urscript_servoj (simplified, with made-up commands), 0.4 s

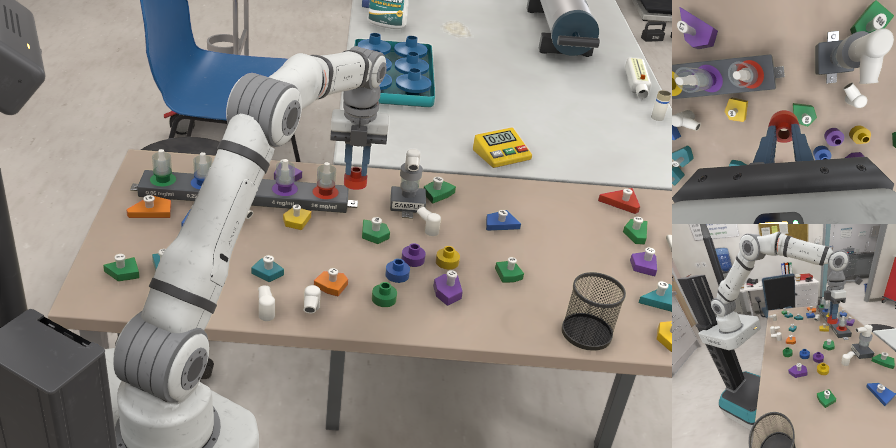R joints -5 41 67 0 72 -24, 712 57 147, 0 0 -100, 48 -88 0, 21. Torso joints 555. Base. Camera -646 -695 1109, 70 41 -58, 54 -84 5
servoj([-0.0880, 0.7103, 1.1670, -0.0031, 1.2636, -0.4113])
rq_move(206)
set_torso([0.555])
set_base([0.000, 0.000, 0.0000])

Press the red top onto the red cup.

servoj([-0.2031, 0.8648, 0.8723, 0.0006, 1.4003, -0.2972])
rq_move(234)
set_base([0.000, 0.000, 0.0002])
